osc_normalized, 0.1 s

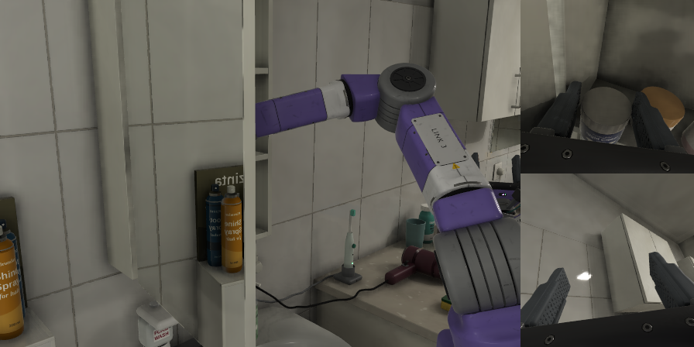R 689 -113 1278, 58 -7 81, -7 -100 -4, 94. L 350 715 1365, 50 83 -26, 85 -52 0, 60. Camera -581 442 1530, 97 5 -23, 5 -100 0

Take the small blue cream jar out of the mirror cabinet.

[0.000, 0.000, 0.000, 0.000, 0.000, 0.000, -1.00, 0.000, 0.000, 0.000, 0.000, 0.000, 0.000, 0.57]
